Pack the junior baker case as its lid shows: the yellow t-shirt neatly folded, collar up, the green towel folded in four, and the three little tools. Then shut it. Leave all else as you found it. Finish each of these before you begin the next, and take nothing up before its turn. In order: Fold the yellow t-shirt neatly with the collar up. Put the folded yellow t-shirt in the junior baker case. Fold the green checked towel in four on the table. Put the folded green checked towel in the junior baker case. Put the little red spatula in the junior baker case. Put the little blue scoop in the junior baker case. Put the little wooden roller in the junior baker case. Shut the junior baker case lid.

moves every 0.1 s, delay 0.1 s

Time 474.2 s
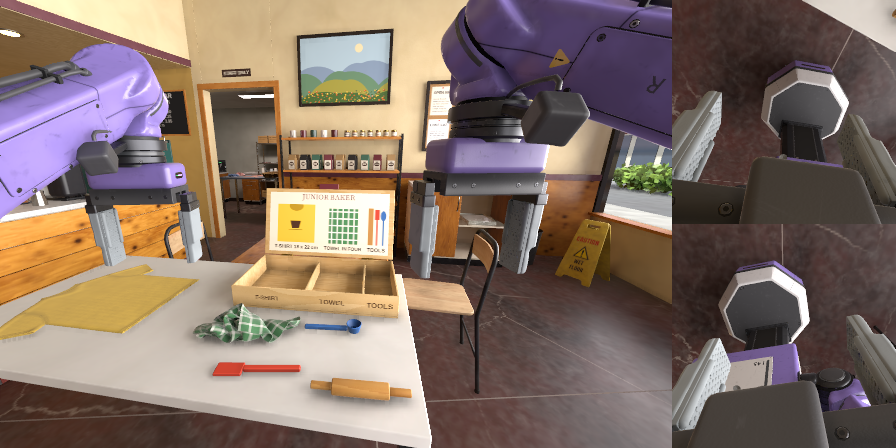C516 R534530312500600500600500509094e576520254 L435537334500600500600500509094e433527263 E494515

hold
E505510
E516534
E532567
E548599
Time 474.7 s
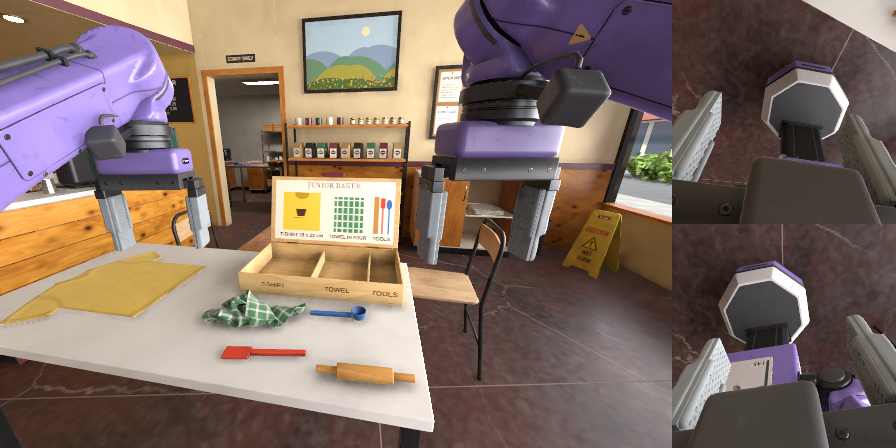C522 R538528310500600500600500504094e577517250 L441534338500600500600500503094e435524267 E497522

E559622
E562629
E557620
E545594
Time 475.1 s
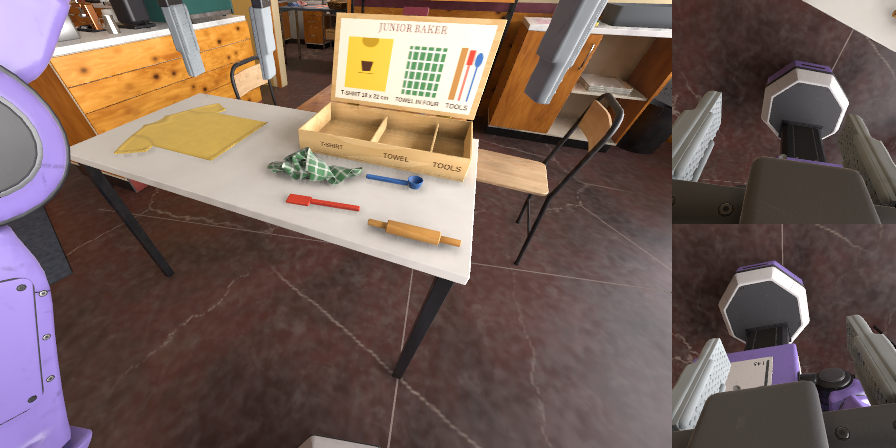C552 R558515302500600500598500479094e581505235 L471522353500600500598500479094e447511286 E512551

E528558
hold
hold
hold
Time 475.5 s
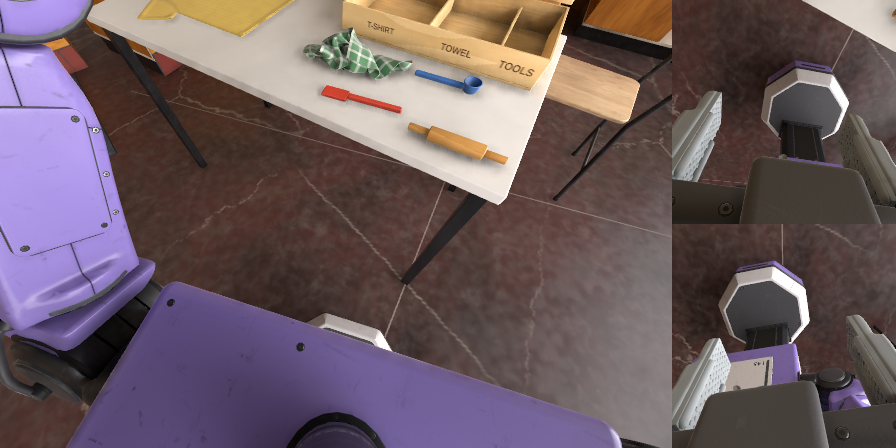C563 R565511299500600500595500470094e582501230 L483518358500600500595500470094e453508293 E517563

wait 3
E502499
E519490
E549473
E582454
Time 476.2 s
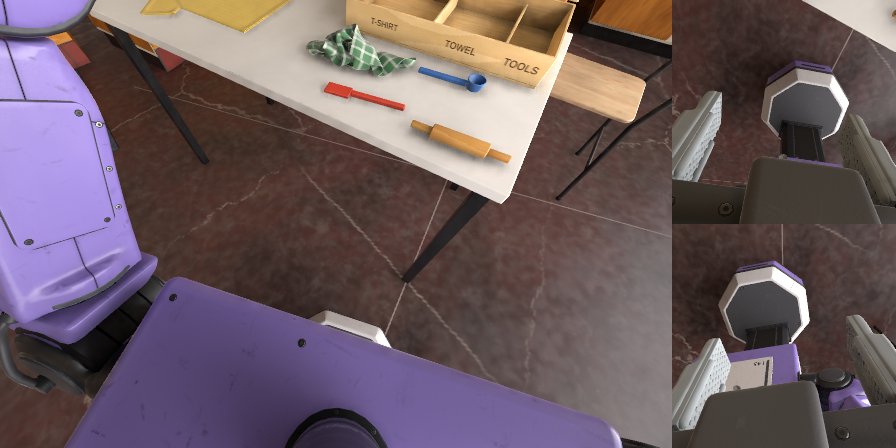C562 R567512296500600500594500466094e581501226 L487518358500600500594500466094e455508295 E519562

E605440
E610437
E595446
E563465
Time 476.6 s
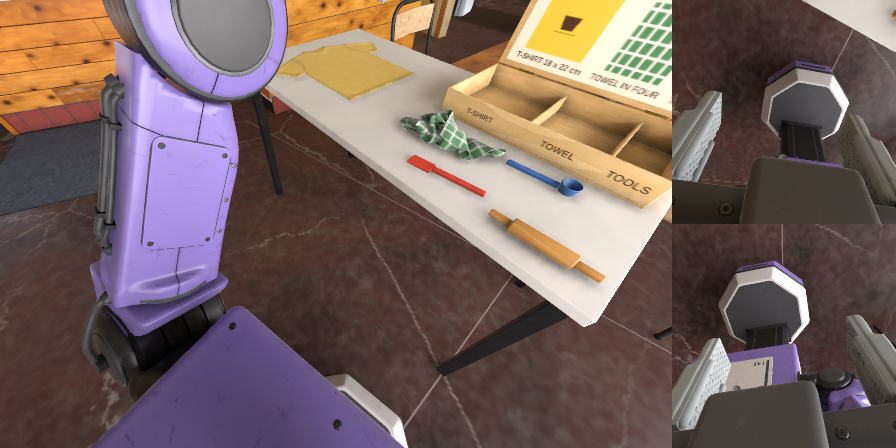C549 R588516258500600500572500431094e572506189 L540523347500600500572500431094e485513303 E543548

hold
hold
hold
hold
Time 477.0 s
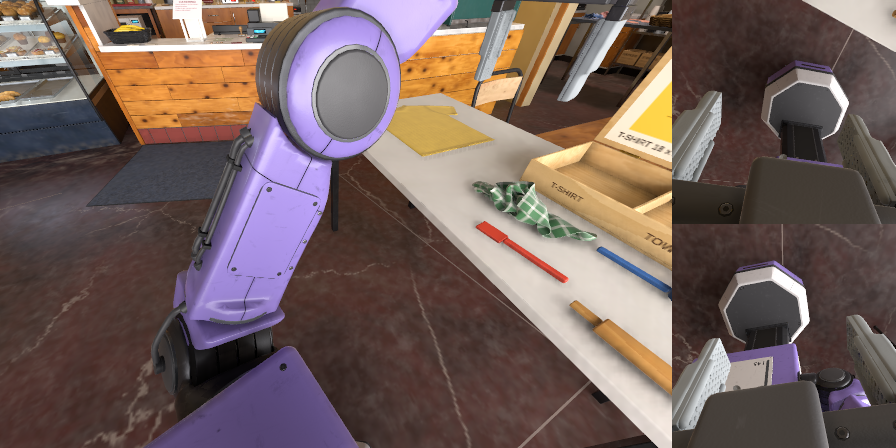C544 R591518242500600500560500420094e564508176 L559525338500600500560500420094e497515303 E553543

hold
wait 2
B501500504
B502500510
B503500519
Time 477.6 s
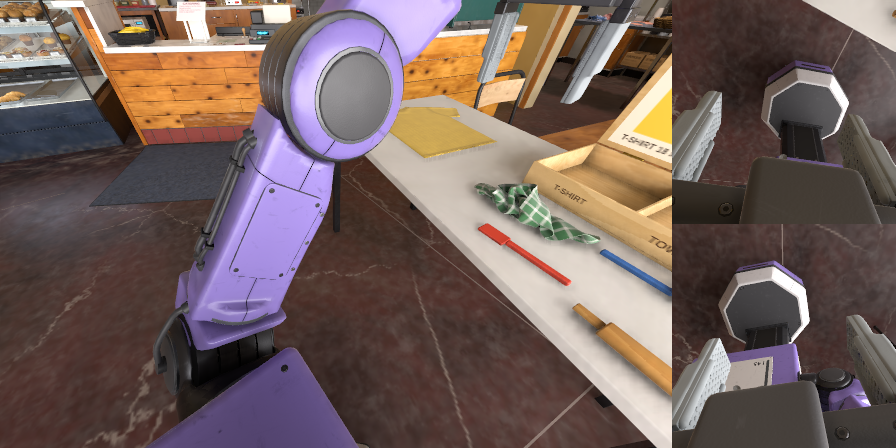C543 R591518242500600500560500420094e564508177 L559525338500600500560500420094e497515303 E553543

B505500528
L499500501 B506500537
R500500502 B508500544
L499500501 B509500550
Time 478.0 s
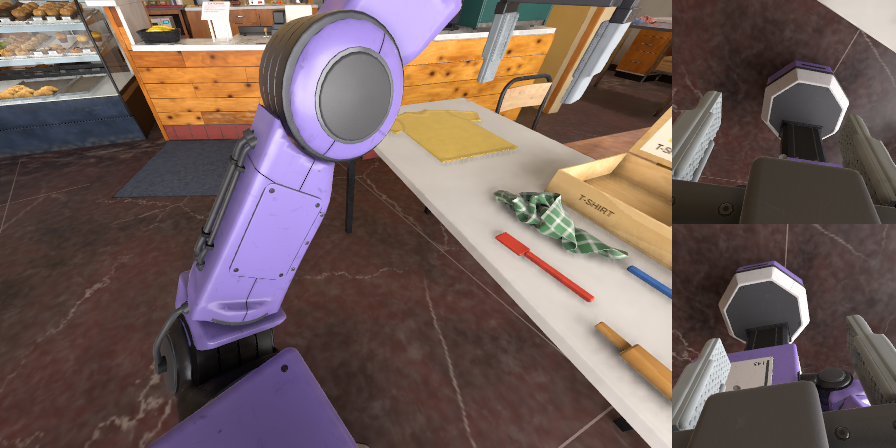C543 R591519242500600500560500420094e565508178 L559525338500600500560500420094e496515303 E553543

L499500501 B510501557
B511501563
B512501568
B513501572
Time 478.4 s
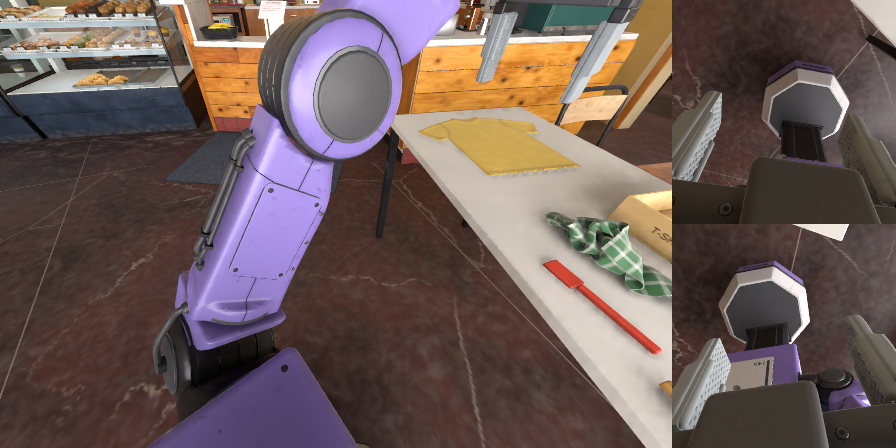C543 R591518242500600500560500420094e566508179 L558525338500600500560500420094e495514304 E553543

L499500500 B514501577
R499500501 B514501580
B514501583
B515501584
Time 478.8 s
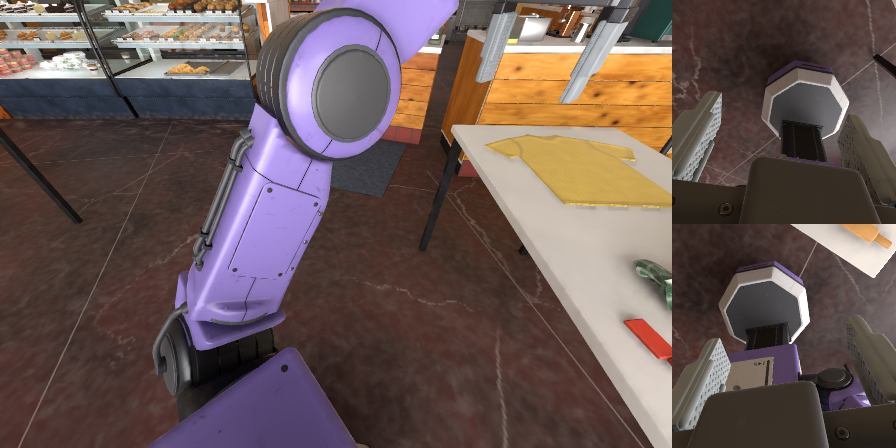C543 R591519243500600500560500420094e566508179 L558525338500600500560500420094e494514304 E553543

B515501585
B515501584
B515501583
B514501581
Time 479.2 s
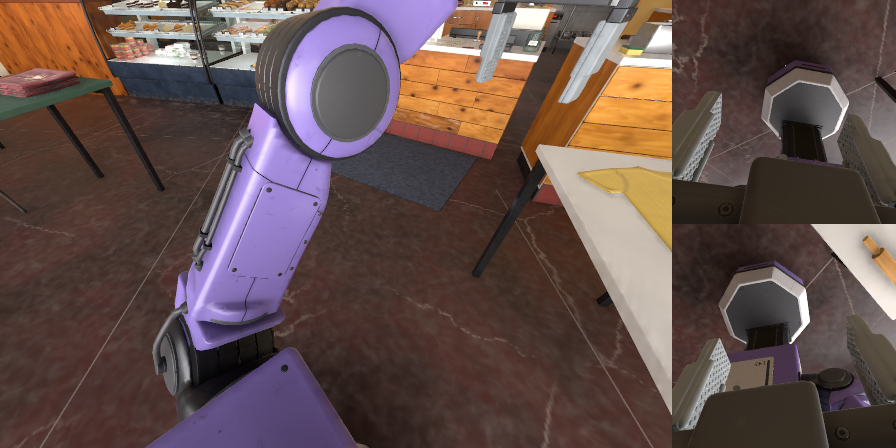C544 R591519243500600500560500420094e566508179 L558525338500600500560500420094e494514304 E553543

B514501579
B513501576
B513501571
B512501566
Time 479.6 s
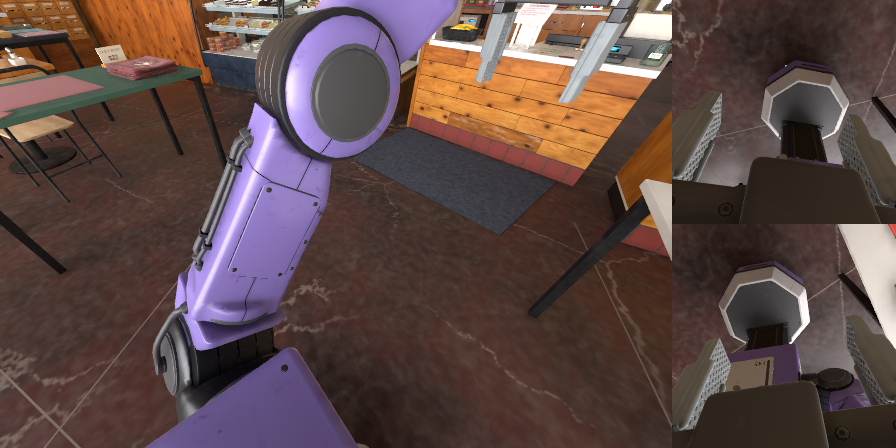C544 R591519243500600500560500420094e566508179 L558525338500600500560500420094e495514303 E553543

B511501560
R500500499 B509501554
B508501546
L500499499 B507501539
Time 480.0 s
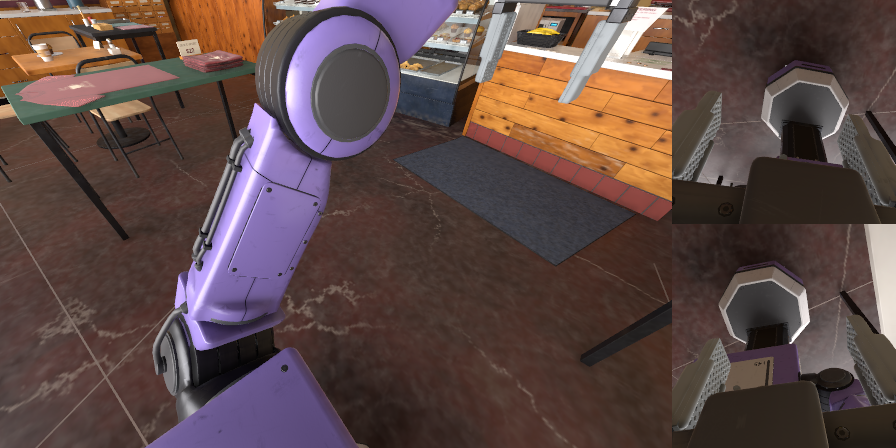C544 R591519243500600500560500420094e565508178 L558525338500600500560500420094e495514303 E553543

L501500499 B506501532
R500500499 B504501524
L501500499 B503501515
R500499498 B501501507
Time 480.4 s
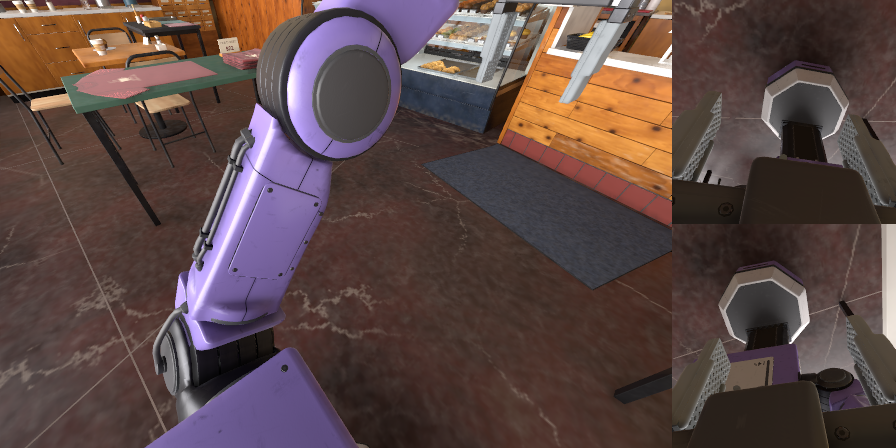C544 R591519242500600500560500420094e564508176 L558525338500600500560500420094e496514303 E553543

B503501502
B507501500
L501500500 B514501499
B520500498
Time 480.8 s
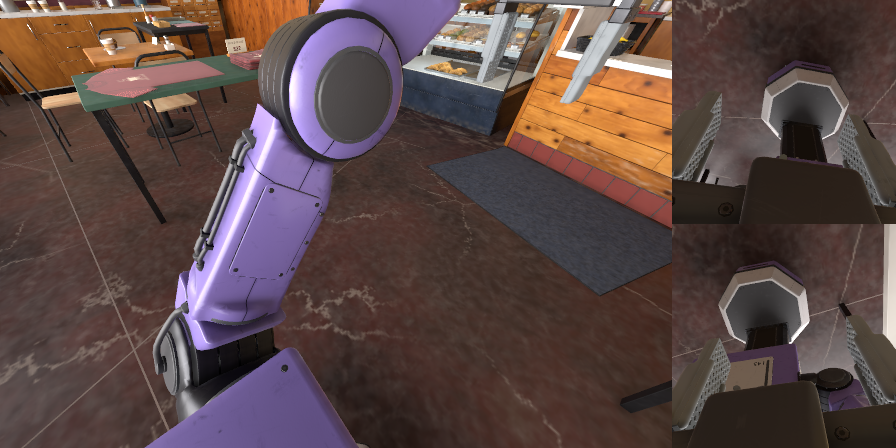C543 R591518242500600500560500420094e565508177 L559524338500600500560500420094e498515304 E553543

B527500496
B533500496
B539500497
B544500497
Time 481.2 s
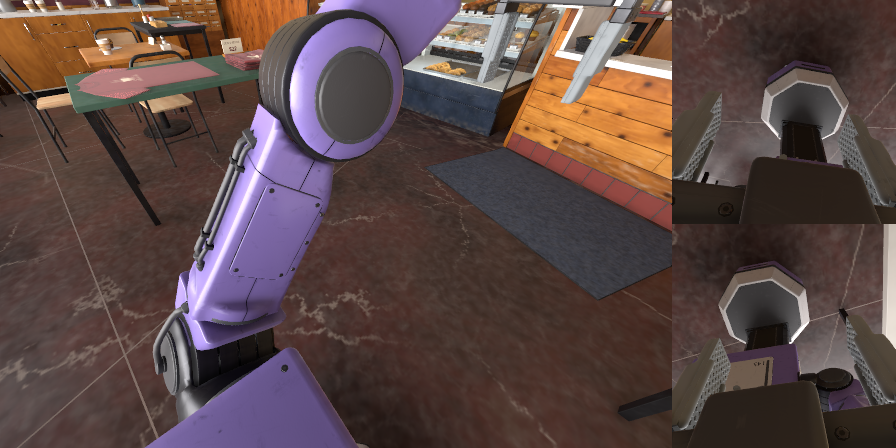C543 R591518242500600500560500420094e566508178 L559525338500600500560500420094e499515304 E553543

B550500498
B555500498
B559500498
B562500498
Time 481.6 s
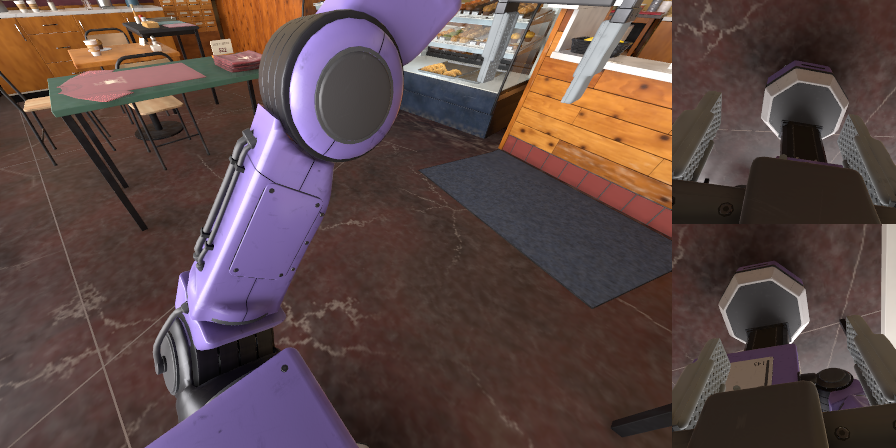C543 R591518242500600500560500420094e567508178 L559525338500600500560500420094e500515305 E553543

B566500498
B569499498
B571499498
B573499499
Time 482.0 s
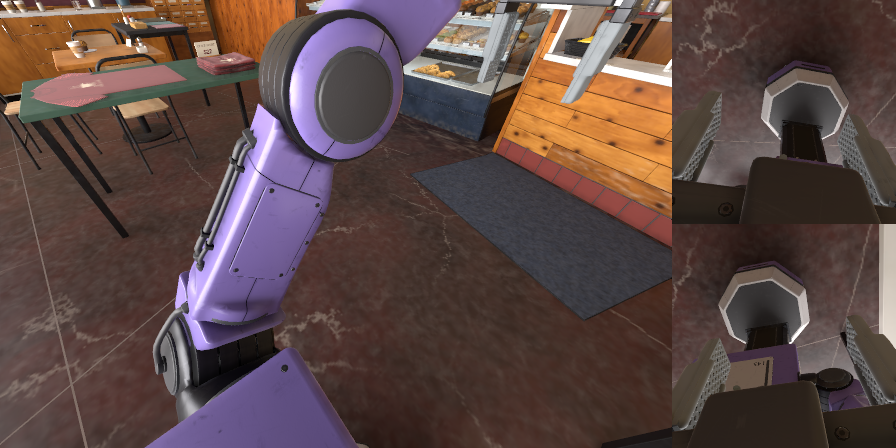C544 R591518242500600500560500420094e567508179 L559525338500600500560500420094e500515305 E553543

B574500500
B575500501
B575500500
B574500499
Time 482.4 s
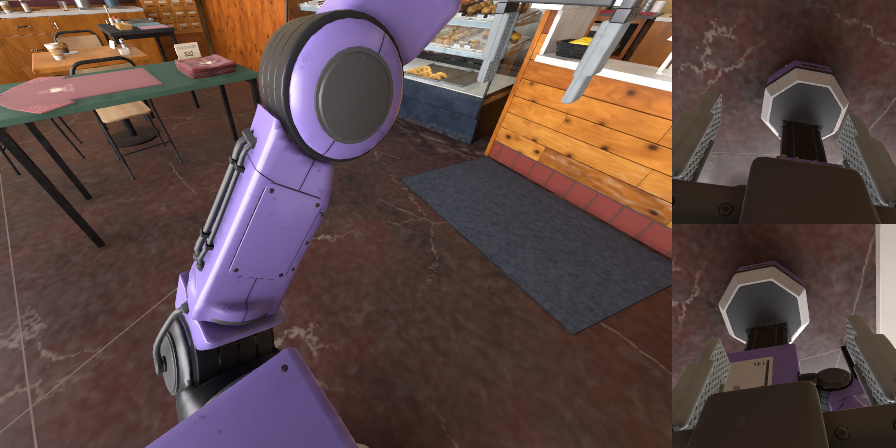C543 R591518242500600500560500420094e564508176 L559525338500600500560500420094e497515303 E553543

B573500500
B572500500
B570500500
B567500500
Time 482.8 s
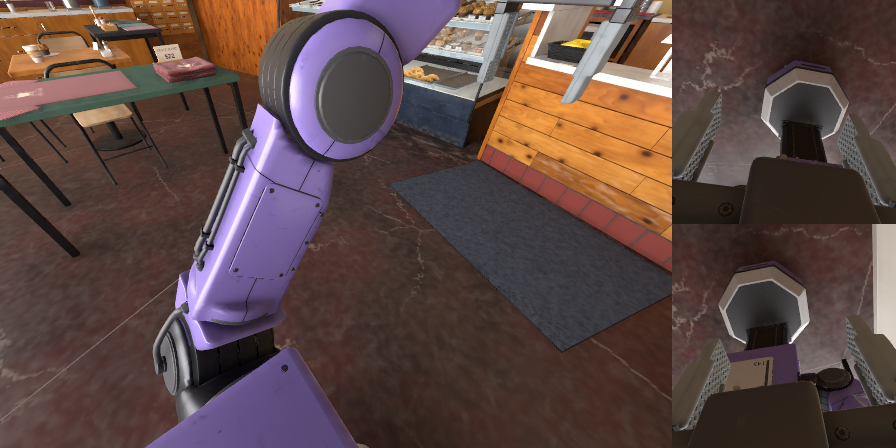C544 R591518242500600500560500420094e567508178 L559525338500600500560500420094e500515305 E553543

B563500500
B559500500
B555500500
B551500500
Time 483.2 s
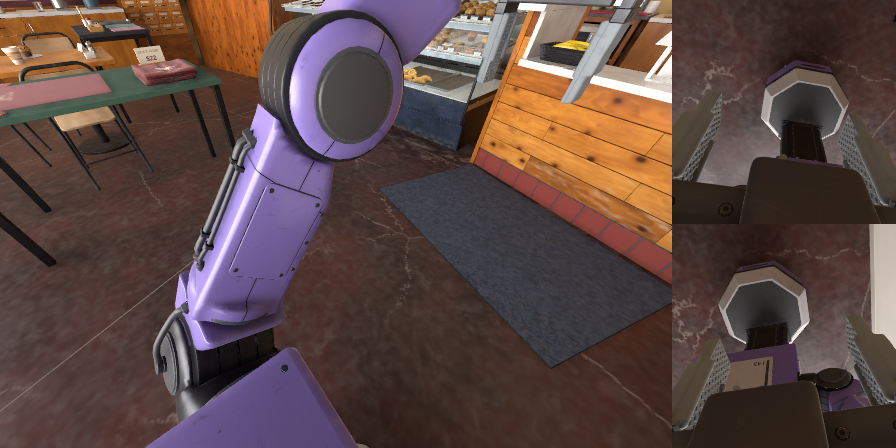C544 R591518242500600500560500420094e566508178 L559525338500600500560500420094e499515304 E553543

B546500500
B540500500
B535500500
B529500500
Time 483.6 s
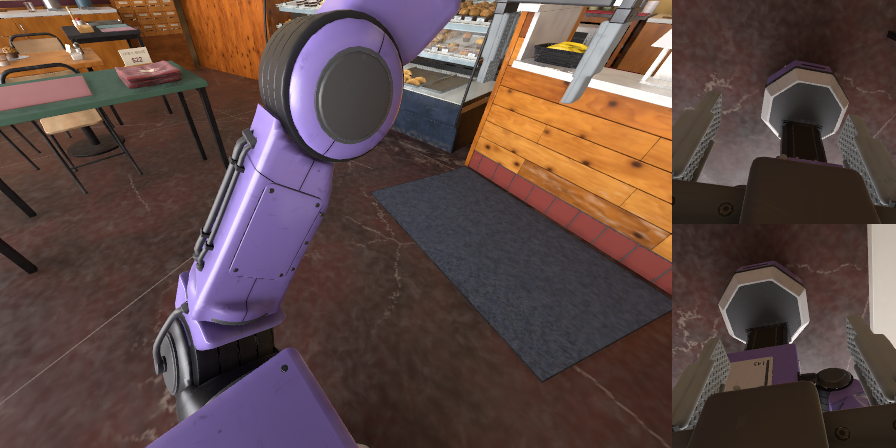C544 R591519242500600500560500420094e565508177 L559525338500600500560500420094e498515304 E553543

B522500500
B515500500
B509500500
hold
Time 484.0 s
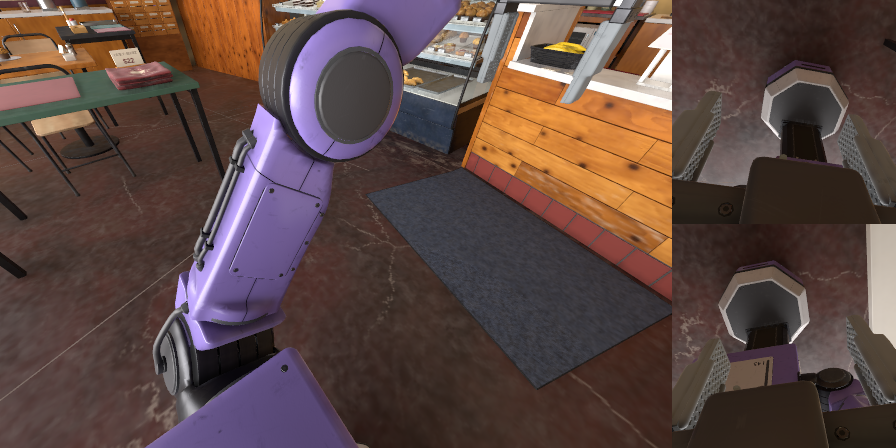C544 R591519242500600500560500420094e564508176 L559525338500600500560500420094e497515303 E553543

B502500497
B502500491
B504500482
B506500475
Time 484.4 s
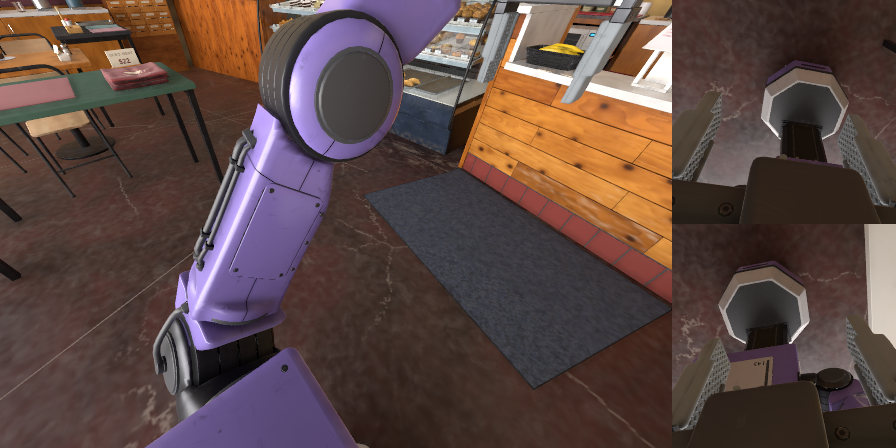C544 R591518242500600500560500420094e564508176 L559525338500600500560500420094e498515303 E553543

R501500499 B507499468
L501500500 B508499461
R500500498 L501500499 B510499455
B512499450
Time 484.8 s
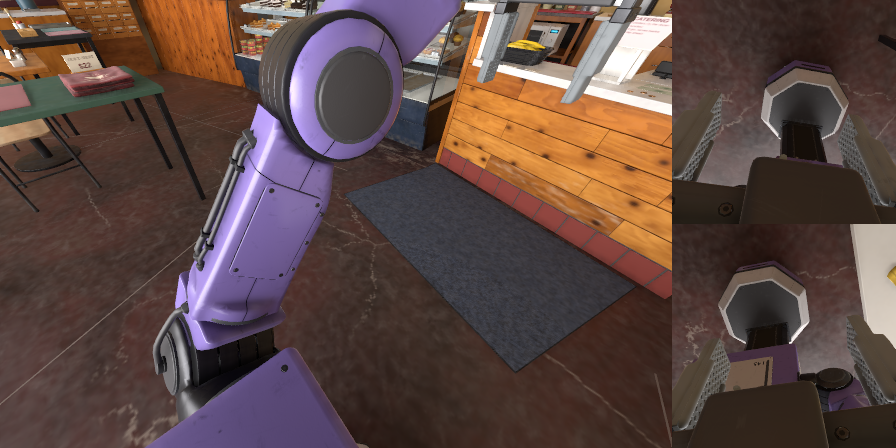C544 R591518242500600500560500420094e564508175 L559525338500600500560500420094e499515303 E553543

B513499444
B513499439
B514499434
L500499499 B516499430
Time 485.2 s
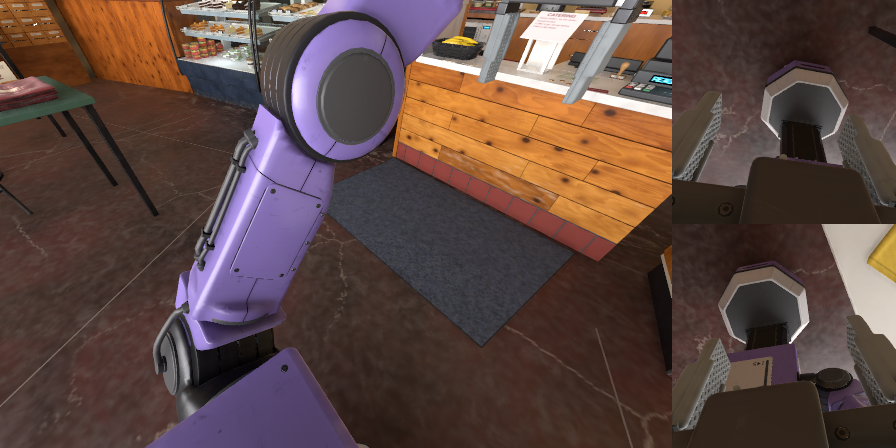C544 R591519242500600500560500420094e563508174 L559525338500600500560500420094e500515303 E553543

B517498426
B517498422
B518498420
B519498419
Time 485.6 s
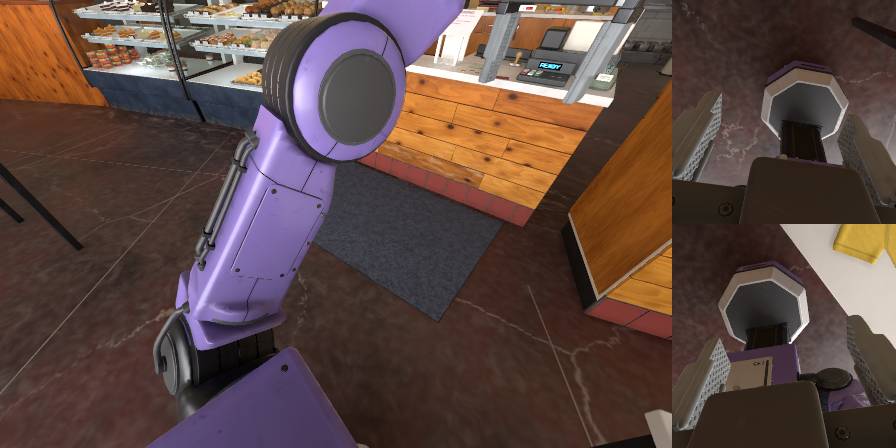C544 R591519242500600500560500420094e563508174 L559525338500600500560500420094e501515303 E553543

B519498417
B519498415
R500500499 B519498415
B519498415
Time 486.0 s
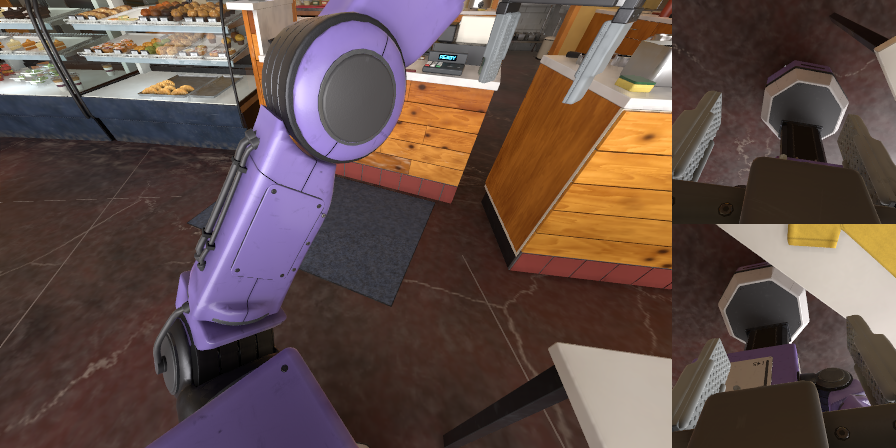C544 R591518242500600500560500420094e563508174 L559525338500600500560500420094e501515303 E553543

B519498415
B518498416
B518498418
B518498421
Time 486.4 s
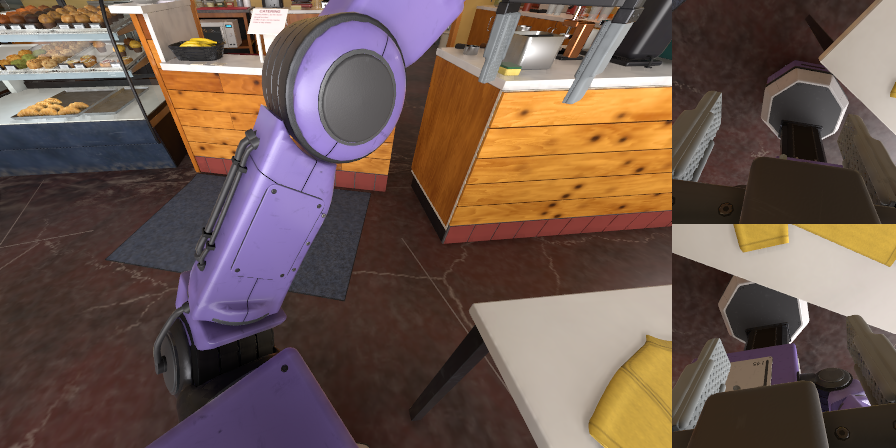C544 R591519242500600500560500420094e563508174 L559525338500600500560500420094e501515303 E553543

B517498424
B516498427
B515498430
B514498435
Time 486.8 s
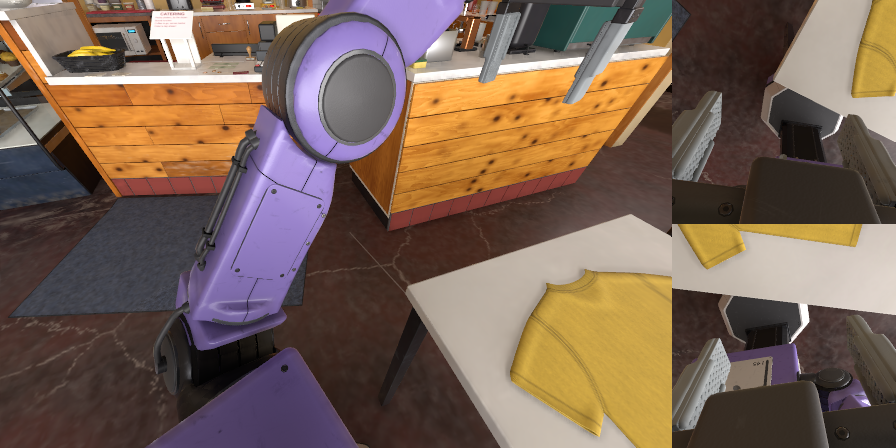C544 R591519242500600500560500420094e563508174 L559525338500600500560500420094e500515303 E553543

B513498440
B512498445
B511498450
B510499456
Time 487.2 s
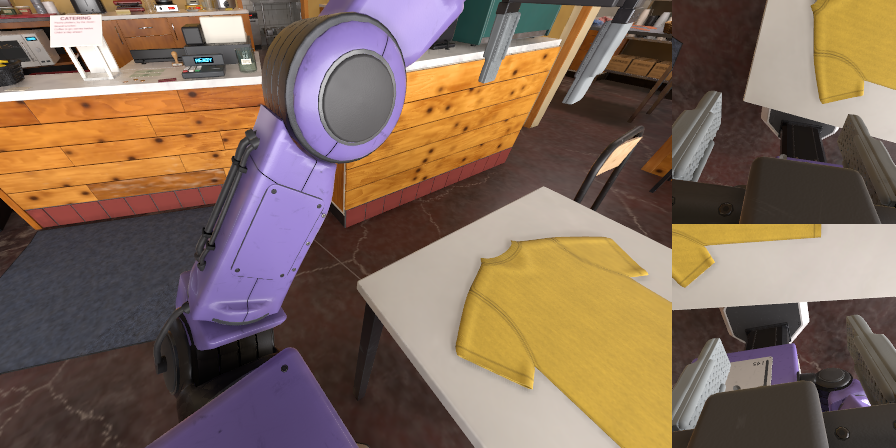C544 R591519242500600500560500420094e564508175 L559525338500600500560500420094e499515303 E553543

L499500500 B508499462
R499500501 B507499468
B505499474
L499499500 B503499482
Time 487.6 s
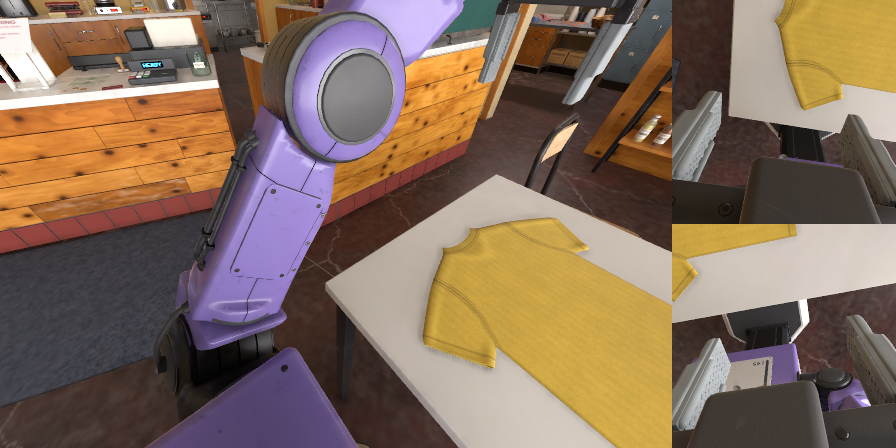C543 R591519242500600500560500420094e564508175 L559525338500600500560500420094e498515303 E553543

B502499488
R499499501 L498499501
hold
hold
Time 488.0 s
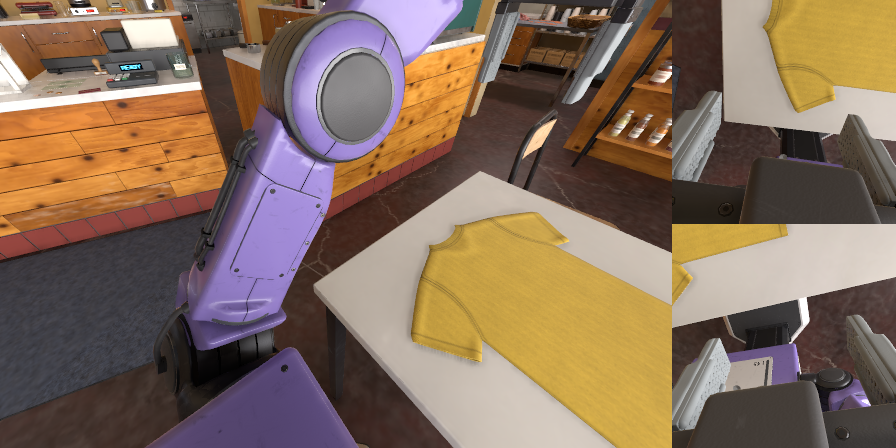C543 R591518242500600500560500420094e564508176 L559525338500600500560500420094e497515303 E553543

hold
hold
hold
hold
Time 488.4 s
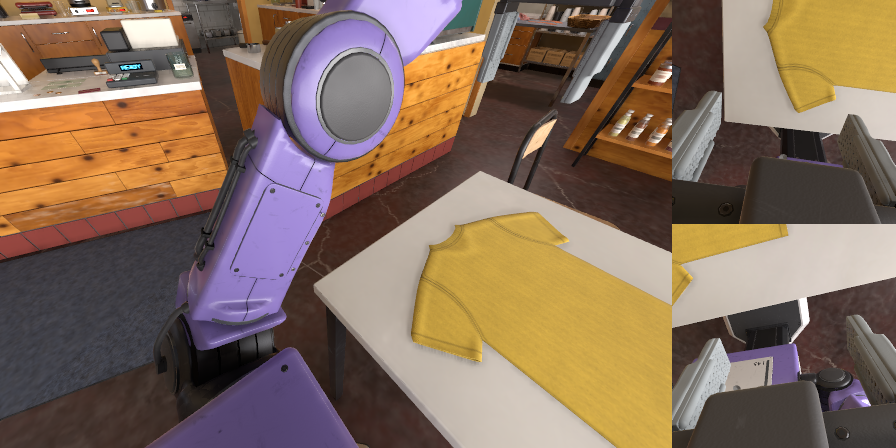C543 R591518242500600500560500420094e564508176 L559525338500600500560500420094e497515303 E553543

hold
B500500500 E497500
E480501
E451503
E416505
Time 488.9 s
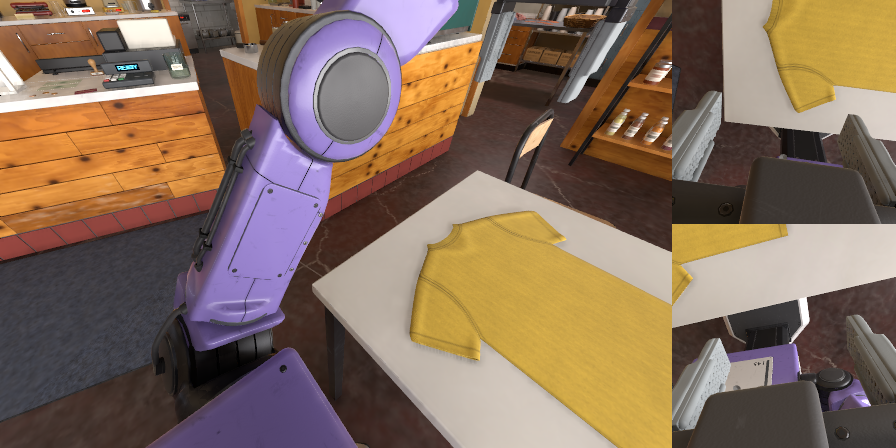C544 R591518244500600500561500421094e565508178 L557525339500600500561500421094e496515303 E552543

E386506
E368507
E365507
E378506
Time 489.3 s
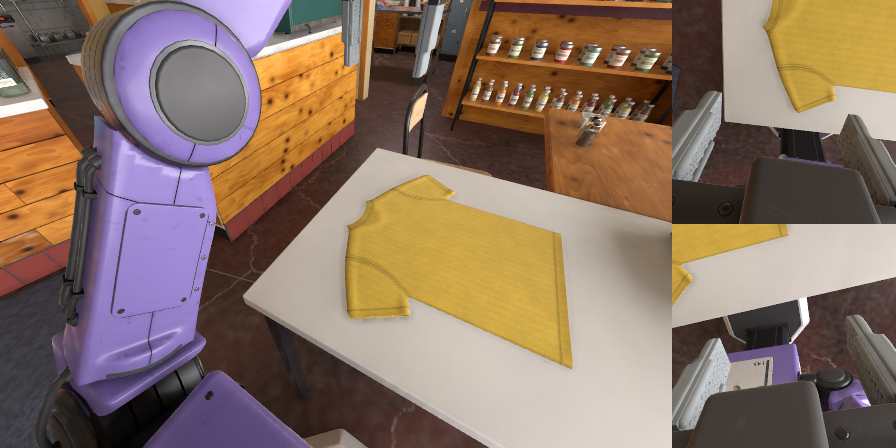C545 R572518286500600500591500459094e580507216 L497524354500600500591500459094e460514293 E523545

E406505
E442503
hold
hold
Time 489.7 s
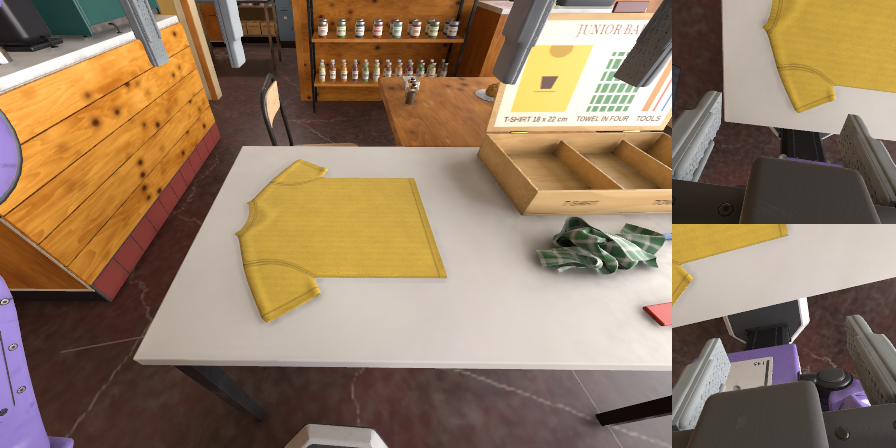C546 R544517311500600500600500497094e579507248 L449524344500600500600500497094e438514274 E501546

hold
hold
hold
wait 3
Le499495497
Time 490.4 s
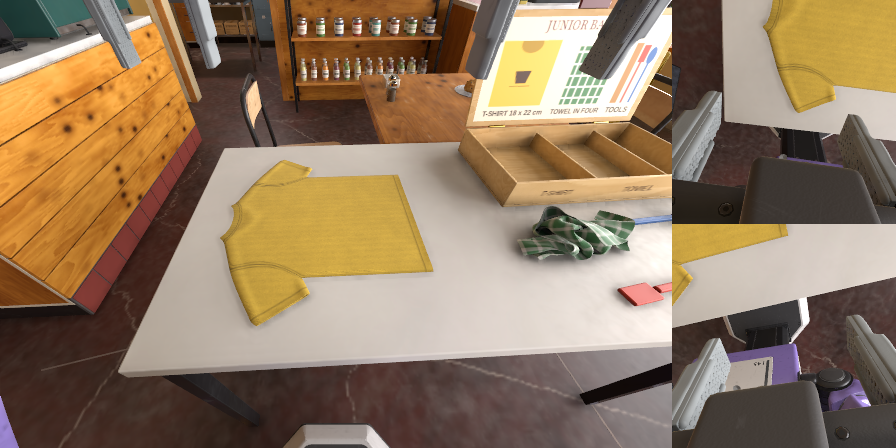C546 R542517311500600500600500499094e578507250 L447524343500600500600500499094e437514273 E500546

R500501500 Le498490494
Re510495503 L500500500e498486492
Re512494503 Le498484491
Re513493503 L500501500e497481490
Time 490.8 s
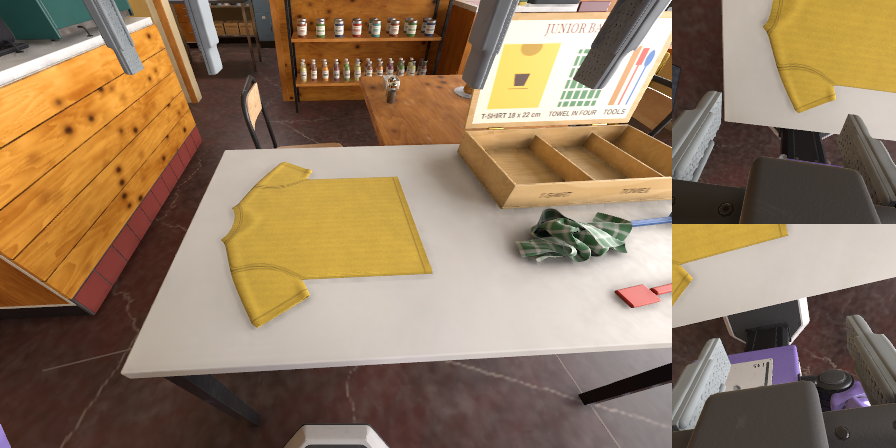C546 R542520312500600500600500499094e581508251 L447526343500600500600500499094e436512271 E500546

Re514491503 Le497479489
Re515490503 Le497477489
Re516488504 Le497475489
Re517487504 Le497473489
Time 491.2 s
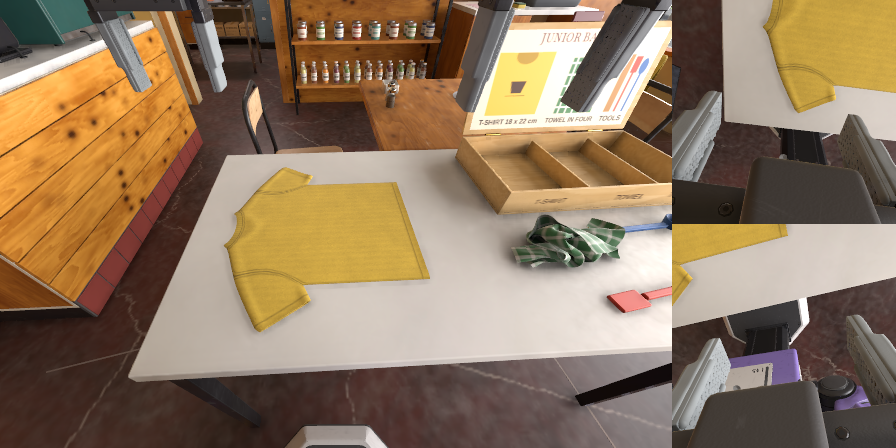C546 R542526312500600500600500499094e587510252 L447532343500600500600500499094e435510267 E500546

Re517486505 Le497472490
Re517486505 Le498472491
Re516486505 Le498472491
Re515485504 Le498472493
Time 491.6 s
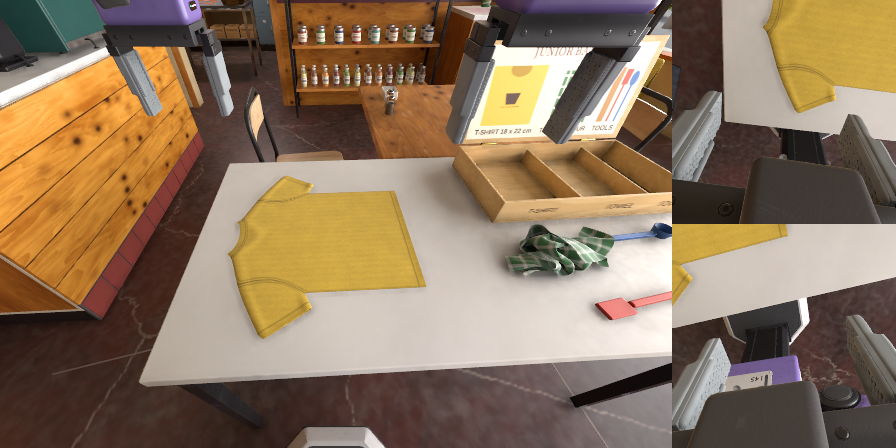C546 R542534312500600500600500499094e593513253 L446541343500600500600500499094e434508263 E500546

Re514485504 Le498472493
Re513485504 Le498473494
Re512485504 Le498474495
Re512485504 Le498474497
